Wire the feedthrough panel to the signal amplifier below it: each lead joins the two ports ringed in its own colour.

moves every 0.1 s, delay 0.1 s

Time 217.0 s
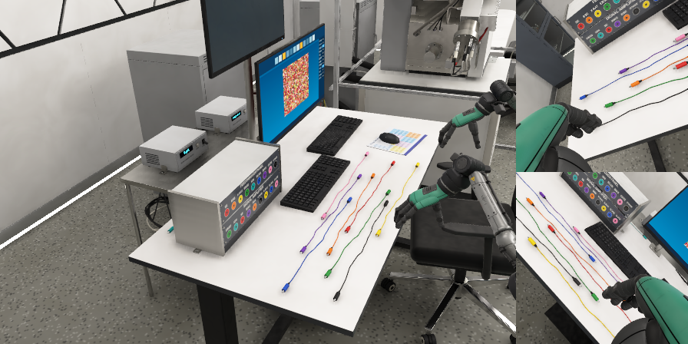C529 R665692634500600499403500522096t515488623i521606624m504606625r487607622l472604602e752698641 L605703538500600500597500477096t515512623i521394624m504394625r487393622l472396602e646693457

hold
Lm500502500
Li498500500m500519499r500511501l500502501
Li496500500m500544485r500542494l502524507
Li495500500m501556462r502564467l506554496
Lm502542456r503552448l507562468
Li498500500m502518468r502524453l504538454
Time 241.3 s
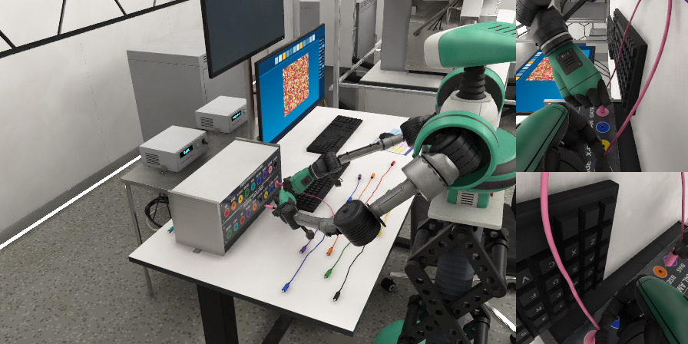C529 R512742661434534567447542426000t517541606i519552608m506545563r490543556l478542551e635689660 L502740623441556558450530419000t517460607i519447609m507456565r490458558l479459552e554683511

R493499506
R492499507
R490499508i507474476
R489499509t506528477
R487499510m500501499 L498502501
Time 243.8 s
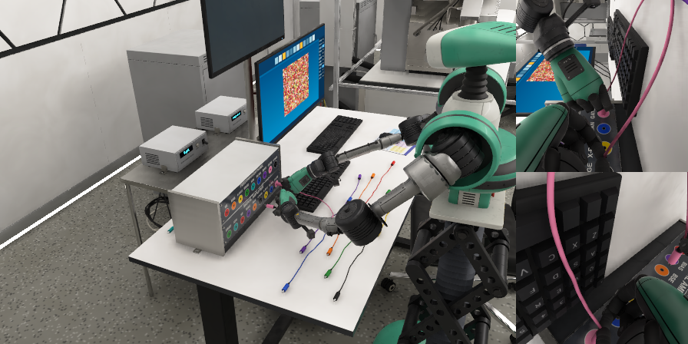C529 R510742662433534566448542426000t518542604i519553606m506545562r490543556l478542551e632688660 L503740623440556558449530419000t517460607i519447609m507456565r490458558l479459552e554683511

R488499508
hold
R488498507
hold
hold
R494498505
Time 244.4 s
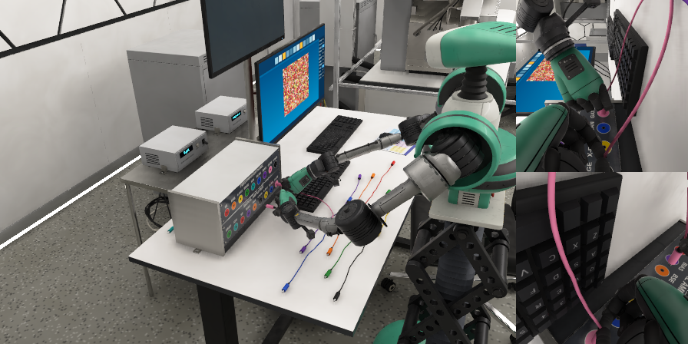C529 R510742662433534566448542426000t518542604i519553606m506545562r490543556l478542551e632688660 L502740623440556558450530419000t517460607i519447609m507456565r490458558l479459552e554683511

R499499502
R502500500
R505500498
Rt506526477
R502499499t506525478i507473477
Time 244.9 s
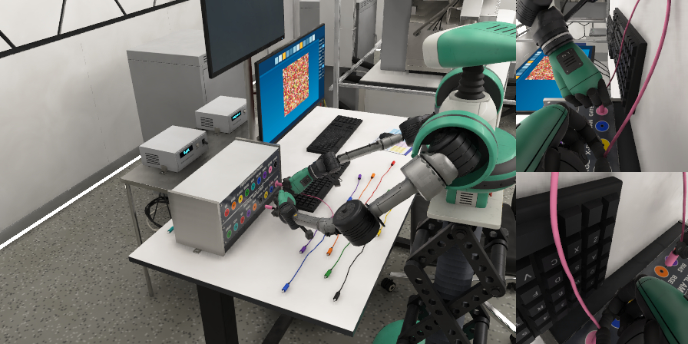C529 R511742662433534567447542426000t517543606i519553608m506545562r490543556l478542551e634689661 L501741624441556558450530419000t517460607i519447609m507456565r490458558l479459552e554683511

Rt506525477
Rt506526476i507472475
hold
Rt504519484i505479484m500499503r500499502l500499501 L501499500
R503500498t501503495i501496495m500499506r500496504l500499503 L501498501
Rt500489500i499509500m500498507r500498508l501497506 L503496503
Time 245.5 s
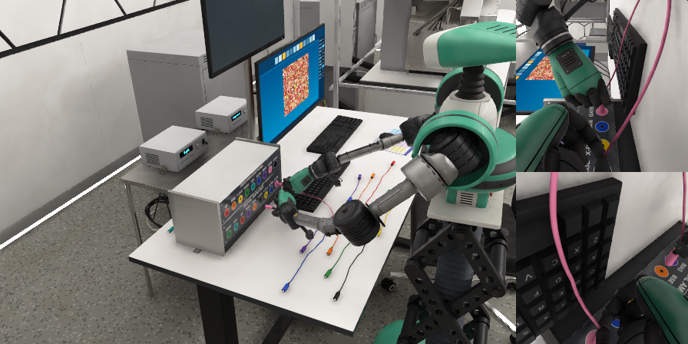C529 R512742662434534567447542426000t517543606i519553608m506545563r490543556l478542551e635689661 L501741624441556558450530419000t517460607i519447609m507456565r490458558l479459552e554683511

R504499498t500487500i498511499m500499504r500499507l501498507 L505494506499499501500
R509498495t501487501i499511500m500498505r500500505 L506492508499499502500
R515496494499500500500t500494501i499505501 L508490511498498502500
R524494493495499501500t500499500i500501500m500501505r500500501l500500501 L510488515498498502500
R532491495491498503500i500499500r500500501 L511486518497498503500
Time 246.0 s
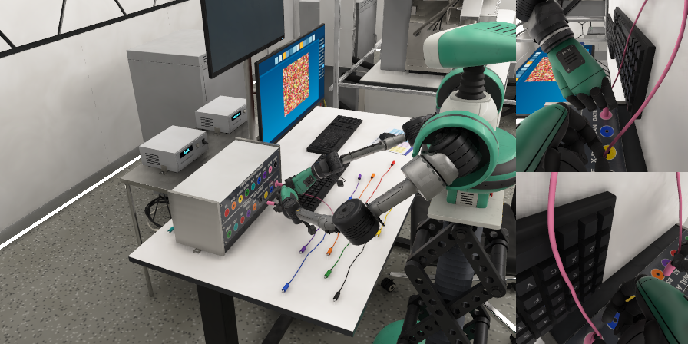C529 R515741660433534566447542426009t518529606i518565607m506542572r490540565l479539559e638690661 L504738627439556556451528418000t517460607i519447609m507456565r490458558l479459552e553682511

R534488501487497504500t500501500 L511483521496497504500
R531485507484497504500 L513481523496496505500
R524484514482496504500 L513481524496496505500
R519484517481495504500 L511483522496497504500
R512484520483495503500 L508485519496498503500
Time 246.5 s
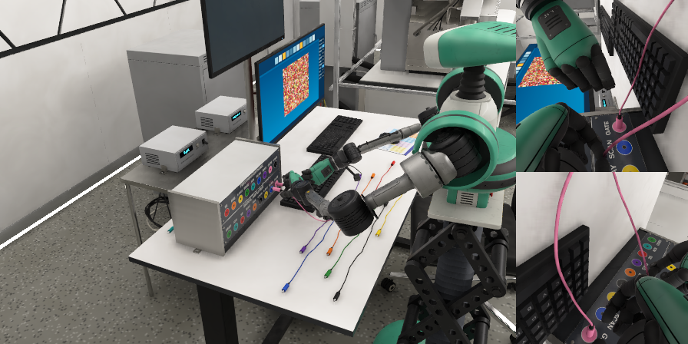C529 R531735660428544554450520416009t517530606i518564608m506544575r490540566l478539559e655682672 L510729637432555548454519413000t517460607i519447609m507456565r490458558l479459552e550677516

R508486519485496502500 L506487516497498503500
R506486521486497502500 L505489514498498502500
R505485523486497502500e487452516 L504490513498498502500
R503484525486497502500e488461510 L503491512
R501485525485495502500 L501492512499499501500
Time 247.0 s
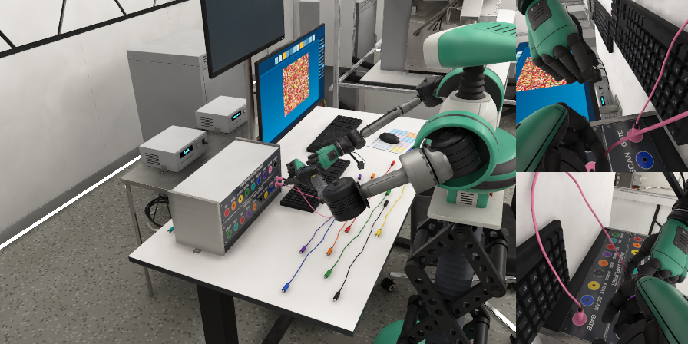C529 R535728670422552535456493411009t517530607i518564608m506544575r490540566l478539559e653658684 L513723645427554543456512411000t517460607i519447609m507456565r490458558l479459552e547672524

R498484527485495501500 L500493511499499501500
R495487524488495500500 L497494509
R491491518492497500500 L496496507
R492495510495498500500
L499499501
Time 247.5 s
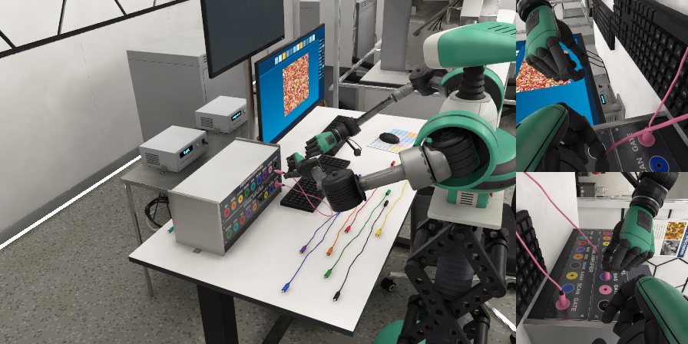C529 R534721681419556516463472411009t517530607i518564608m506544575r490540566l478539559e646648686 L513720651426553541457510410000t517460607i519447609m507456565r490458558l479459552e547669530

hold
hold
hold
hold
hold
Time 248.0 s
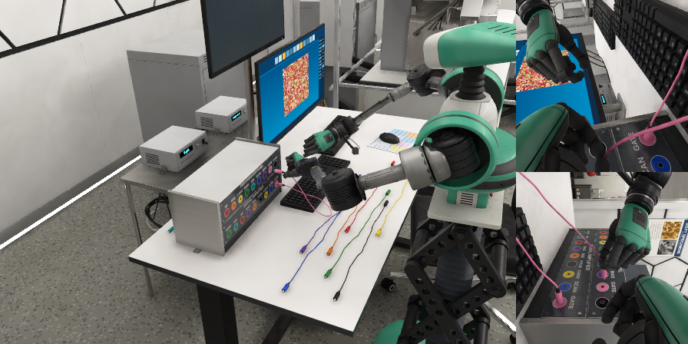C529 R533721682419557514464470412009t517530607i518564608m506544575r490540566l478539559e645648685 L513720651426553541457510410000t517460607i519447609m507456565r490458558l479459552e547669530

L499501502
L499501505
L499501507
L498501507
L498502506
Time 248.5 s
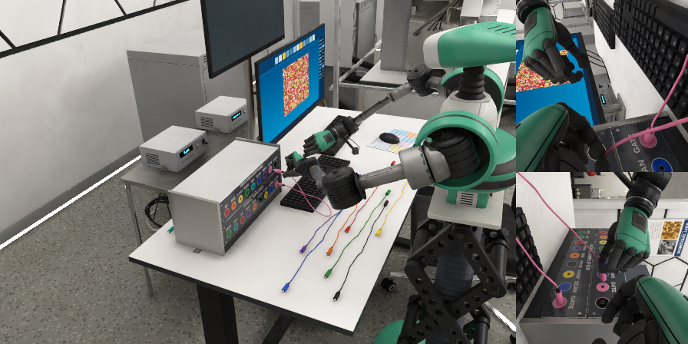C529 R533721682419557514464470412009t517530607i518564608m506544575r490540566l478539559e645648685 L512720653426553541457510410000t517460607i519447609m507456565r490458558l479459552e547669532

L498502506
L497501502
L495500499
L494499497
L495499497
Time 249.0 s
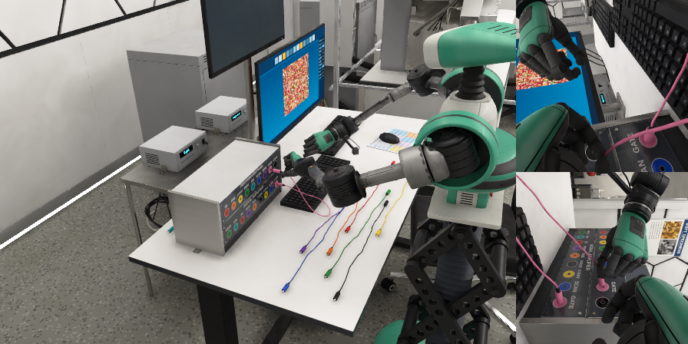C529 R533721682419557514464470412009t517530607i518564608m506544575r490540566l478539559e645648685 L510721655426553541457510410000t517460607i519447609m507456565r490458558l479459552e548669535

L495499498
L495500498
Li501506497
L497500499t500493497m500500499
Lt501493496i502507496r500499499l500499499
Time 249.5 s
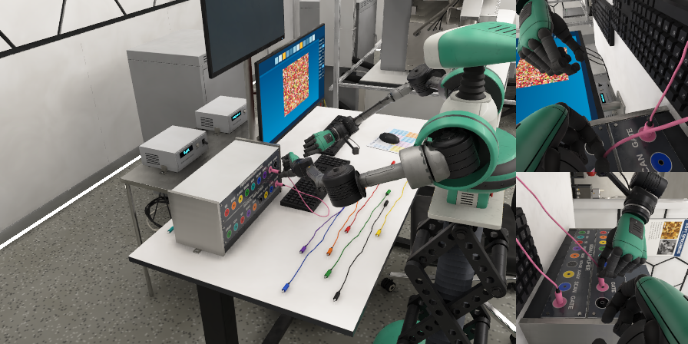C529 R533721682419557514464470412009t517530607i518564608m506544575r490540566l478539559e645648685 L509721654426553541457510410000t518460607i519447608m507456565r490458558l479459552e548668534

Lt501492496i502508496m500499498
Lt501488493i502511493m500500499
L498499500t502479486i502518486m500500501r500501501l500501501
L497497500t504471476i504525476
L496496500t505471475i506526475m500499500r500500499
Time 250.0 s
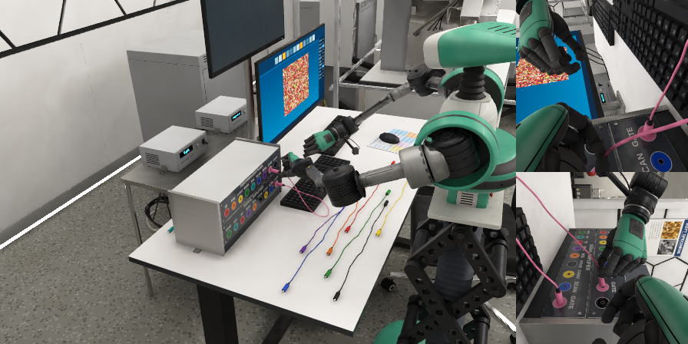C529 R533721682419557514464470412009t517530607i518564608m506544575r490540566l478539559e645648685 L508721654426553541457510410000t518459607i519448608m507456564r490458557l478459552e548668534

L496496500l500499499
L494498501m500500498
L492499501
L490499501
L489499501
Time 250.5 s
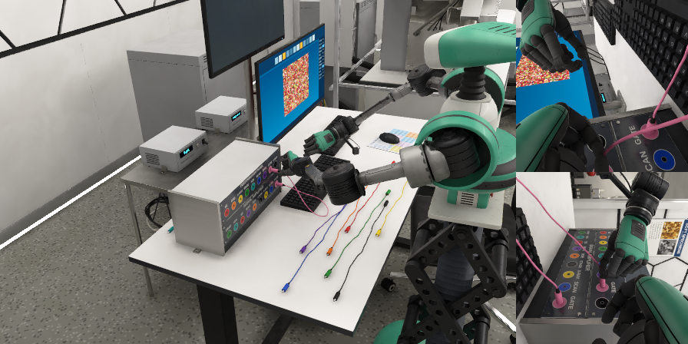C529 R533720682419556514464470412009t517530607i518564608m506544575r490540566l478539559e645648685 L507720654426553542457510410000t518458606i519448608m507455563r490457556l478458551e547667535

L488500502
L488501502
L487500501
L485500501
L483500502
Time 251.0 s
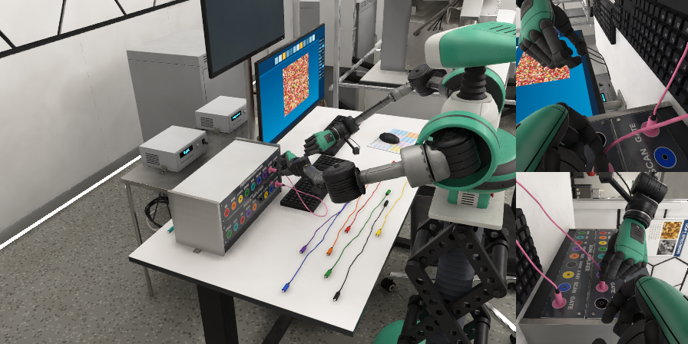C529 R533720682419556514464470412009t517530607i518564608m506544575r490540566l478539559e645648685 L506719654427553542456511411000t518457605i519447607m507455563r490457556l478458551e548666536

L480500502t505473477i507527477
L478499502
L497502502500500500500
Lt505474479
Lt505474477
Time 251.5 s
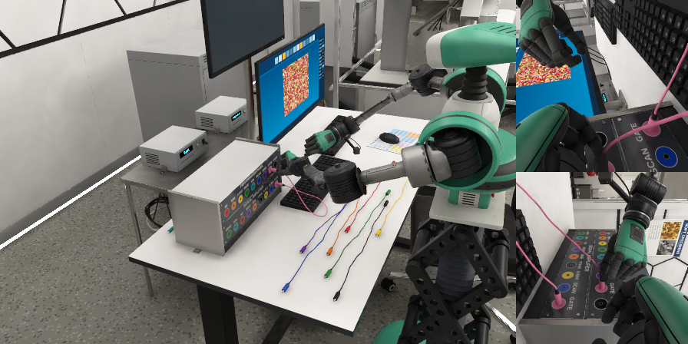C529 R533720682419556514464470412009t517530607i518564608m506544575r490540566l478539559e645648685 L506720654427553543456511411000t518457605i519446607m507455563r490457556l478458551e548667536

Lt505474477
hold
hold
L499501500
L504501499
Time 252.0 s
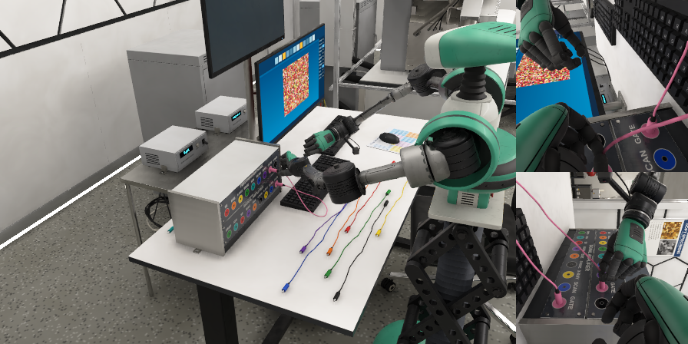C529 R533720682419556514464470412009t517530607i518564608m506544575r490540566l478539559e645648685 L506720655427553543456511411000t518457605i519446607m507455563r490457556l478458551e548667536

L505501499
Lt504476480i506526480m500499499r500499499l500500499
Lt504478482i506524482
Lt505476479i507526479
R502499499 Lt505475477i507526477m500500501
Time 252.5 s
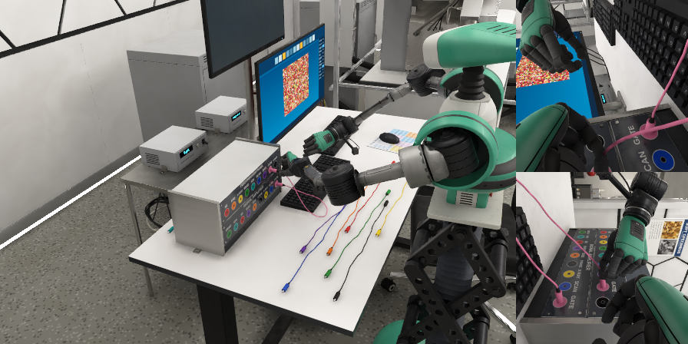C529 R533721682419557514464470412009t517530607i518564608m506544575r490540566l478539559e645648685 L507720654427553542456511411000t518457607i519447608m507454562r490456555l477458550e548667535

R509497498 Lt503482484i505519484m500500502r500501502l501500501
R517495498500501499500 L503499500t501497496i501503495m500501505r500503506l501501503
R523497502499505495500 L504499499t500510500i499491499m500502510r500502507l501502506
R523501506498509491500 L505499499t500513501i499488499m500501506r500502508
R519505509497512489500 L509498496t500513501i499489500
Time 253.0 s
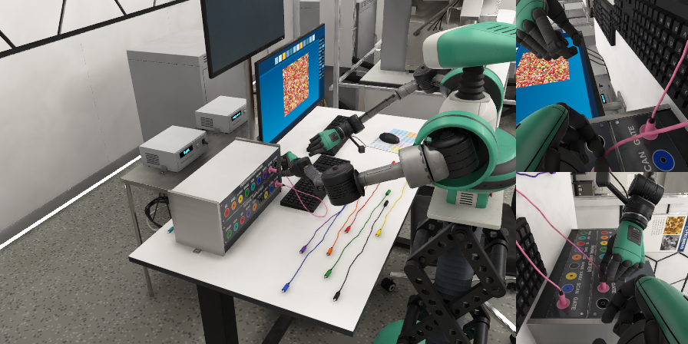C529 R540720682422561518458472414009t517530607i518564608m506544575r490540566l478539559e651646687 L508720654427553542456511411000t518462606i519443607m507456569r490459561l478460555e548667535

R516508510497514489500 L512497492500499500500t500507500i499495501m500500502r500501503l500500502
R514508510496515490500 L519497486499495499500t500501500i500500501m500500504r500500502l500500502
R513508510496515490500 L524498481499490498500t500498500r500500501
R513507509496515491500 L524499476498486498500i500501500l500500502
R514507508497516492500 L522501472498483498500e504513484
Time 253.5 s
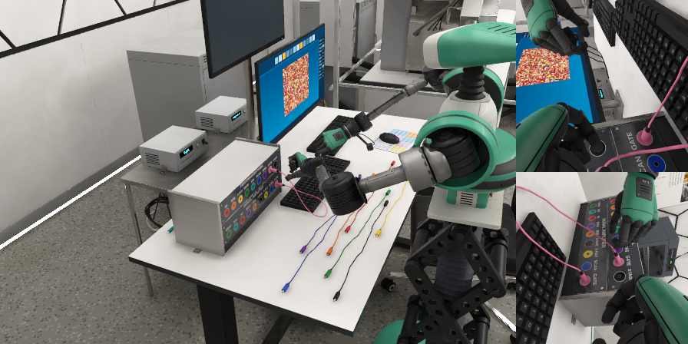C529 R548724688441575530433477429009t517530607i518564608m506544575r490540566l478539559e659644687 L516719647424555535465510407009t518470607i518436608m507456574r490460566l478460558e547670527

R515507505497516493500 L517502472498481498500
R515506504497516493500 L512505472498481498500l501501501
R516505505497517494500 L507508473498481497500
R516505506498518495500 L504509473498481497500
R515504505499518496500 L503508474499481497500
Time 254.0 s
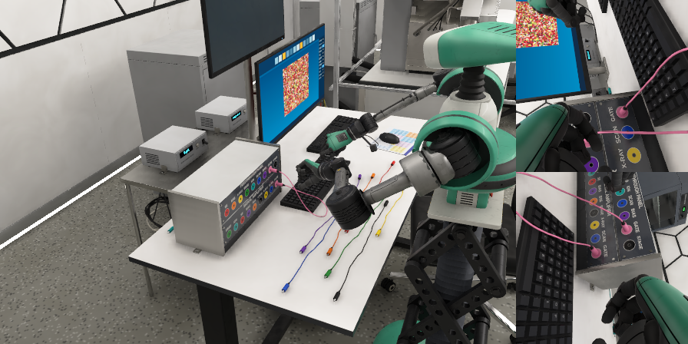C529 R557728691462584540413483454009t517530607i518564608m506544575r490540566l478539559e669650686 L523722631420560507497508400008t518469607i518436608m507456574r490460566l479461560e550677521

R514503504500518497500 L502508475499481497500
R514503503501518497500 L502508475499481497500e506508501
R515503502501518497500 L503508475499481497500
R515503501501518497500 L503506475499482497500
R515504501502518497500 L502506475499482497500
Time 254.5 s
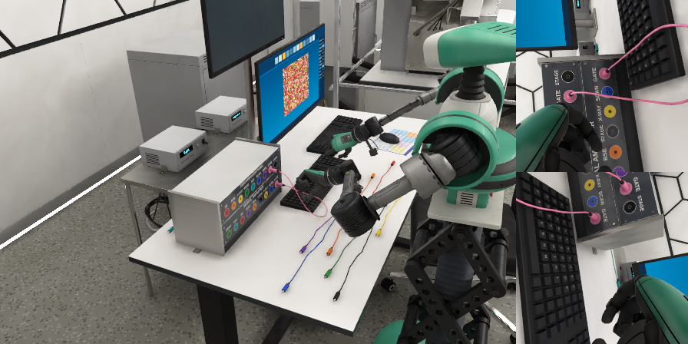C529 R566731693482585549402489485009t517530607i518564608m506544575r490540566l478539559e673653684 L524726617426564480531506405008t518469607i518436608m507456574r490460566l479461560e553682520

R515504501503517497500 L501506475500481497500
R516505500504517497500 L502507475500481497500
R516505501505518497500 L502506474500481497500
R516506500505517496500 L502506473500481497500
R516507500506517495500 L502506472501481497500e504505497
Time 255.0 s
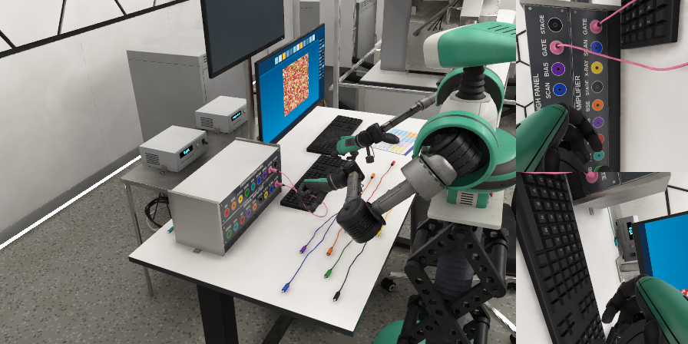C529 R575733694504583556401494516009t517530607i518564608m506544575r490540566l478539559e672656684 L525730602441569457561503421008t518469607i518436608m507456574r490460566l479461560e557687519

R516508500507517495500 L502508471501482497500
R517511500507516495500 L502511470501482498500
R517514499506515494500 L502515471501482498500
R518518499505511495500 L502520475501483498500
R517520499503506497500 L501524481501485498500
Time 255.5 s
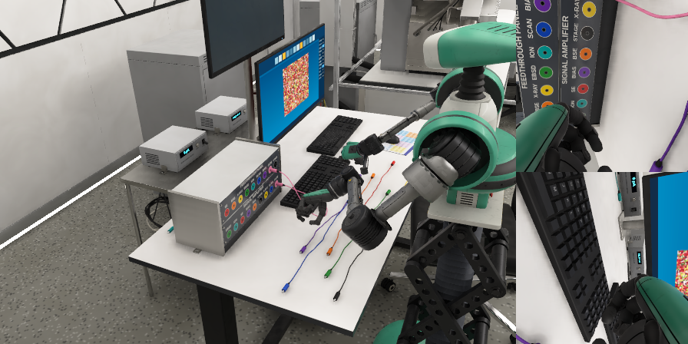C529 R585739694528575560409500542009t517530607i518564608m506544575r490540566l478539559e667664682 L527736587461572443583501445008t518469607i518436608m507456574r490460566l479461560e560690516

R513520499 L501523489501491499500
R508517498 L501518495500497499500
R504510499 L500510498
L500504499
hold
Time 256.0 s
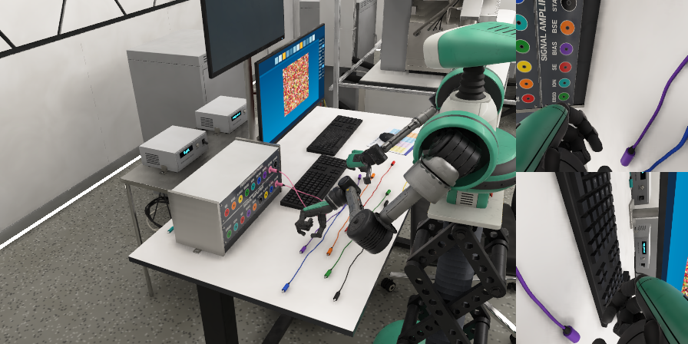C529 R590747693531573561411500545009t517530607i518564608m506544575r490540566l478539559e666668681 L527745582469573439589500454008t518469607i518436608m507456574r490460566l479461560e564694516

hold
R500506497500496500500 L499506502
R501512495500492500500 L499512504500502501500
R502517494500488500500 L499517504500503501500
R502518495500487501500 L499518504500503500500
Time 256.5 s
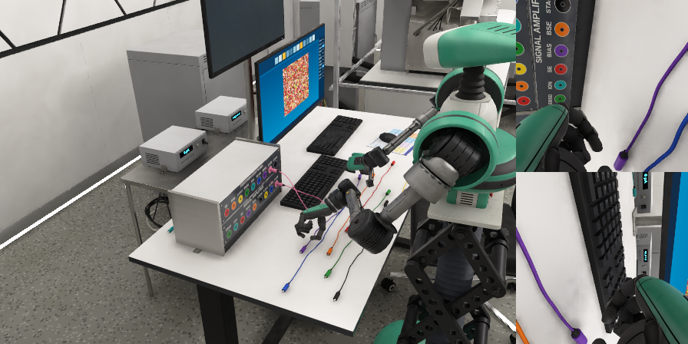C529 R590750692527573563408500539009t517530607i518564608m506544575r490540566l478539559e667668681 L527749583468573440588500453008t518469607i518436608m507456574r490460566l479461560e565694516

R501517496500491501500 L499517503e501500505
R501514497500495500500 L499514502
R500511498 L499510501
R500508500 L500508500
R500504500
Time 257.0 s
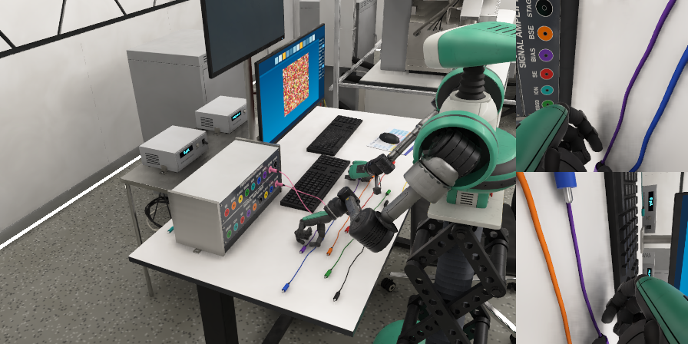C529 R590758691519573566404500527009t517530607i518564608m506544575r490540566l478539559e668670680 L526756584467573440587500451008t518469607i518436608m507456574r490460566l479461560e566695519

hold
Rt501501499i500498499m500500499 L500501500
Rt501504498i501495498m500500497r500501498l501501498
Rt501507497i501493497r500500497 Lt500498500i500503500
R500501499t501507498i501494498m500500497l501501497 Lt501496500i501505500
Ri501495499m500500497r500500497 L501501500
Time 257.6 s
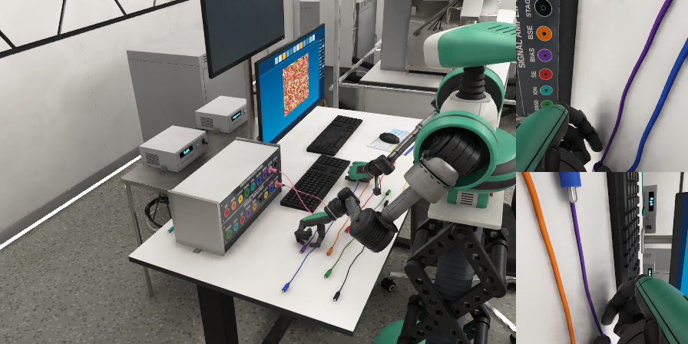C529 R590758691518573566404500527003t518534604i518560606m507544572r490541564l479539558e668670679 L526756584467573441587500451008t517469606i518436608m507456574r490460566l479461560e566695519

R501500499t500503500m500500497r500500497l500500498 Lt501497500i501505500
Rt500503500i500497500m500500497r500500497l500500498 Lt500498500i500505500
Rt500503500i500497500m500500497r500500497l500500498 Lt500498500i500505500
Rt500503499i500496500m500500497l500501498 L501502499500500500500t500498500i500505500
Rt501504499m500500497r500501497l500501498 Lt500498500i500505500
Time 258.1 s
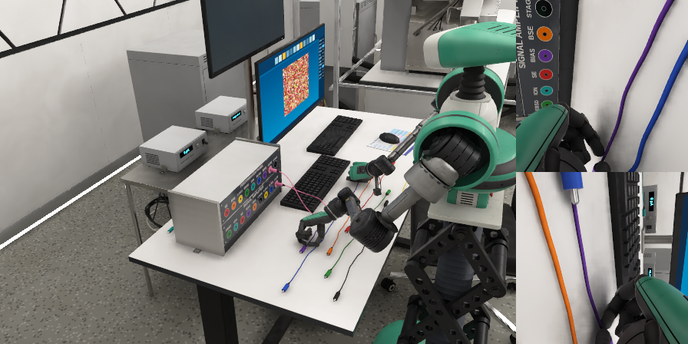C529 R590758690519573566404500527000t518540604i519555605m507544568r490540560l479540555e668670679 L526756585467573441587500451000t517464606i518443608m507456574r490460566l479461560e566695519

Ri501496499m500500497l500501498 Lt500497500
Rt501505499i501495499r500501498l500501498 Li500504500
Rm500501498 L501501499t500496500i500505500
R500498500t500505498r500501499 L501499499t500496500
R500496501i501495498 L500497499t500495500i501505499
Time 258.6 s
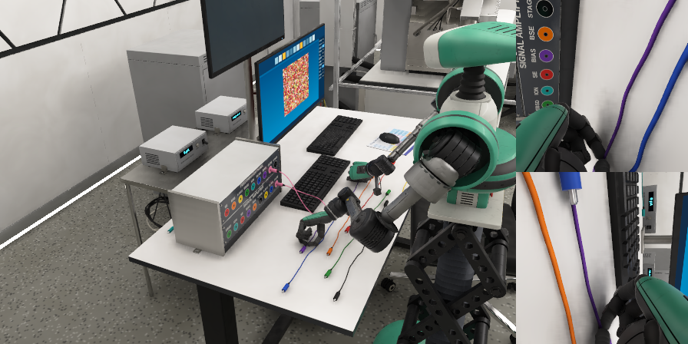C529 R590758690518573566404500527000t518540605i519554606m507544564r490541557l478542552e668670679 L526756585466573441587501451000t517462607i519447608m507456574r490460566l479461560e566695519

R499492501t501506497i501494497r499501499 L500492499t500497499i500502499
R500487500t500504498i500496498r499501499 L500487499t501496497i501504497r500500499l500500499
R500483500t500502499i500498499 L500484500t501494495i502507495m500500497r500500497l500500498
R500482500m500500501r500500501 L500483500t501493495i502508495l501500497
R500489500m500500502l500500501 L500488500m500500497r500500497
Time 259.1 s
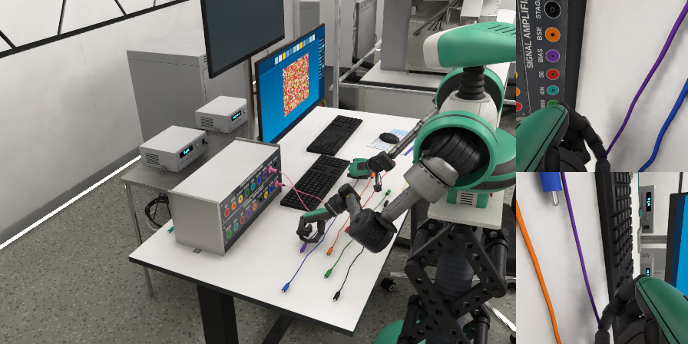C529 R590753690519573566404500527000t518540605i519554607m507545563r490542556l478542551e669668680 L526752584466573441587500451000t518461607i520448609m507456573r490460565l479461559e565695518

Lm500500497r500500497l501499497
Rr500500501l501499501 Lt500492496m500500497r500500497
Lm500500497r500500497l500500498
R500499500 Lm500500497r500500497l500500498
Lm500500497l500500498
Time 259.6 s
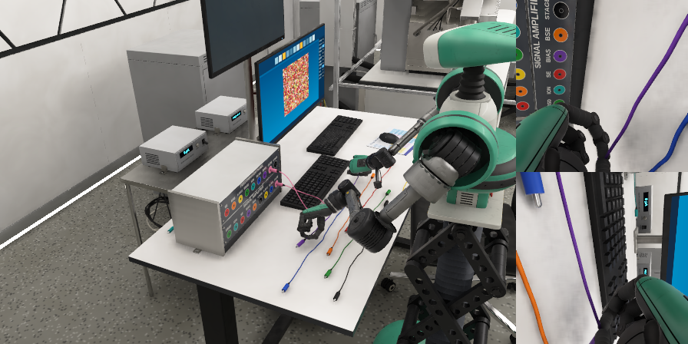C529 R590750690519573566404500527000t518540605i519554607m507545565r490542558l479541552e670666681 L526749585467573441587500451000t518460607i523450608m507456568r490460561l479460555e564694517

Lm500500497r500499497l500499498
Lt500492495i498506496m500500497l500499498
hold
R495495498499499499500 L497495501499503500500t500491495m500499498r499499499l500499499
R488488496498496498500 L493489504499507501500
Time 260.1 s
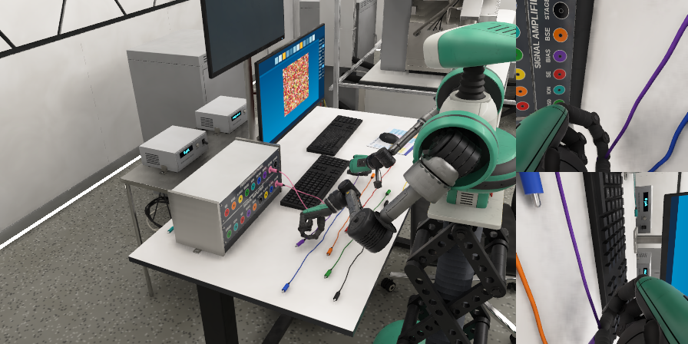C529 R590750690519573566404500527000t518540605i519554607m507545565r490542558l479541553e670666681 L526749584467573441587500451000t518460607i523450608m507456564r491459557l479459552e564694517

R480481491495492497500 L490486506499512501500r499499499l500499499
R474478486493489495500 L489486506498515501500i498507496r500498499
R471478479492486494500 L489487506497517501500i498507495
R470482474493484493500 L490488506498517501500
R472487470494482494500i500498499e484498502 L491489506498517501500e488487486
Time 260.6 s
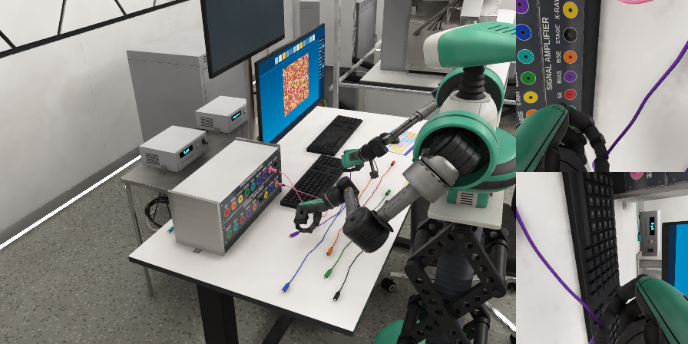C529 R579741685514578561401508512000t518540605i519554607m507545565r490542558l479541553e668663682 L521742587453570447575500434000t516460607i520449609m507455563r490457556l478458551e560690513

R473491468495482495500 L491490506498517502500
R475494468496481496500t500503499i500497499 L490491506498517502500
R477496467497481497500 L490492506498517502500
R479498467499481499500r500500499 L490494507498518502500
R480500467500481501500 L490495507499518502500
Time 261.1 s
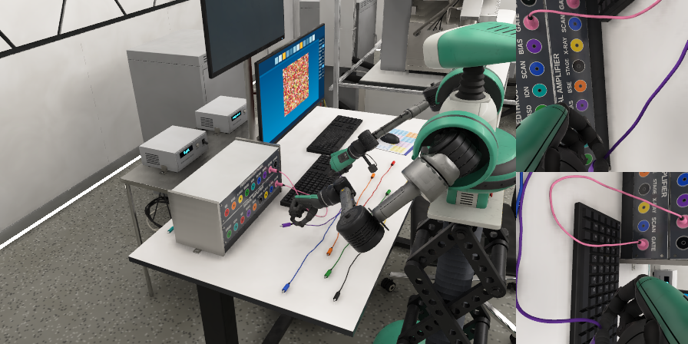C529 R565737668501582558404517478000t517540606i519554607m507545565r490542558l479541553e659665683 L516737592436567461551499414000t516460607i519449609m507455563r490457556l478458551e555684506

R481502467500481503500t501504498m500500499r500501499l500501499 L490496507499517502500
R481502468500481505500t501505498i501496498 L490497507499517502500
R481502471500481506500t501506497i501495497r500501499 L490499508499517502500
R480502473500482507500i501494497m500500499 L490501508499517502500
R478502475499483509500t501507496i501493496l500500499 L489501508499518503500
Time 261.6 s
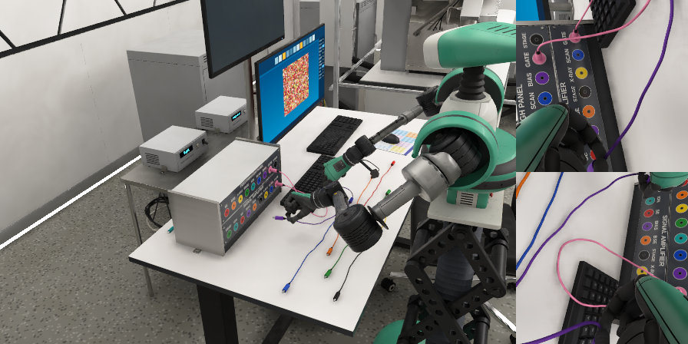C529 R553737651476580555416512447000t518540606i519554607m507545564r490543557l478542552e653668681 L510736596425563482522498402000t516460607i519449609m507455563r490457556l478458551e552679500

R476503477499483510500 L489502507499518503500e494488493
R475503481498484511500 L489503506500517503500e494488495
R473503484498484512500 L488503507500517502500e495490496
R471503488497485513500 L487503507500518502500e496492498
R468504492496486513500 L487504507500518502500e496493500
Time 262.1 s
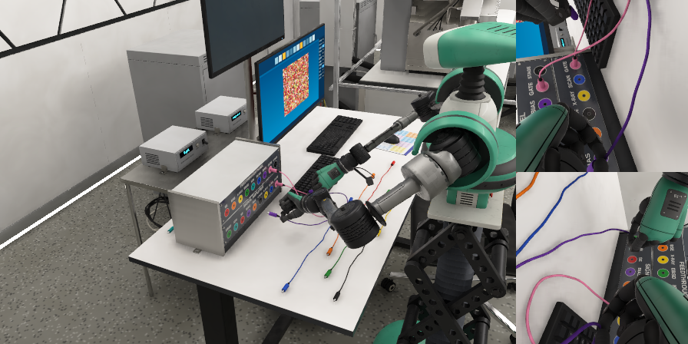C529 R539738640448574542435497424000t517540606i519554607m507545563r490543556l478542551e648673678 L504737602419559506491497400000t516460607i519449609m507455563r490457556l478458551e550674497

R466504497495487514500 L486504508500517503500e496494503
R464504501494488514500 L486506508501517503500e496495507
R466504506494489513500 L484507508501516502500e496497510
R467502509494491512500t501506497i501494497r500500499 L482507508500514501500
R473502509496494508500 L484507508500509501500
